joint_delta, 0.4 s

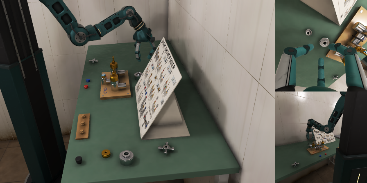R joints -46 19 93 -14 -76 -158, 415 315 982, -3 -1 -100, -91 -40 4, 50, tips 0 -34 153, 29 17 153, -29 17 153. Torso joints 827. Base. Camera 917 -925 1544, -35 79 -50, 93 38 -5

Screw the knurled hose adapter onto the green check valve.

R522613222507618533501t500500500i500500500m500500500 B500500500
